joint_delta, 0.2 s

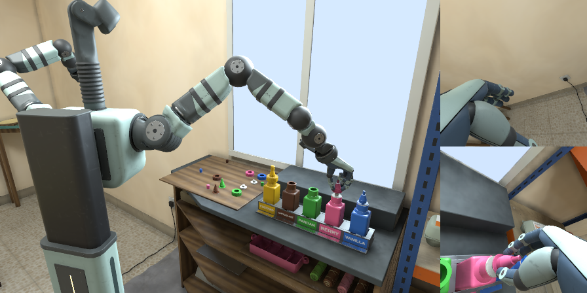R joints 154 42 -83 91 -26 -4 4, 193 -743 175, 0 0 -100, 35 -94 0, 14, tips 13 26 104, 20 54 105, 4 52 105, -9 36 47. L joints 170 53 47 109 81 -17 -35, 441 329 394, 0 0 -100, -99 -17 0, 81, tips 13 10 103, 18 -89 104, 3 -89 105, -11 -90 102. Torso joints 703. Base. Camera -691 -614 593, 91 26 -32, 27 -96 -2

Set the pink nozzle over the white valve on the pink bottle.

R498502503504501506498486t501508498i499495499m500496498r500500500 B500500500
